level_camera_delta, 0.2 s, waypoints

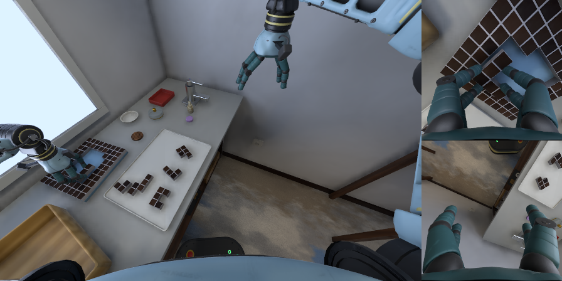R 156 232 419, 0 100 0, -100 0 -5, 112, tips 19 -66 131, 19 66 131, -19 66 131, -19 -66 131. L -514 513 250, 0 100 0, -44 0 90, 32, tips 18 24 130, 19 -23 130, -19 -23 130, -19 23 130. Base. Camera 1367, 0 78 63, 100 0 0

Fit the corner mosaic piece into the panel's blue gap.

R500500500500500500500 L500505500499498501485t501490497i499518494m499518494r499482494 B500500500
